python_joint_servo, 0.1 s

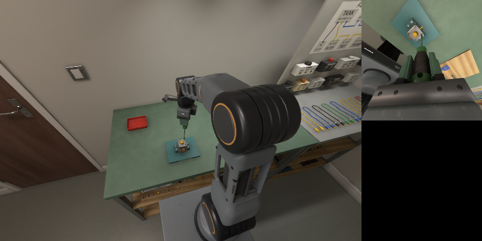R joints -1 7 112 0 61 -58, 446 9 234, 0 0 -100, 86 -51 0, 31. Torso joints 567. Base. Head -15 47. Camera 17 146 714, 66 -18 -73, -26 -97 0
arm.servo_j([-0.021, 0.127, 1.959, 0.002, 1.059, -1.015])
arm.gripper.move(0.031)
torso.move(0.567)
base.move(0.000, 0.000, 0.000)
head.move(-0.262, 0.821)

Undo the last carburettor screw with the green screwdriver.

arm.servo_j([-0.025, 0.126, 1.961, -0.004, 1.061, -0.485])
arm.gripper.move(0.023)
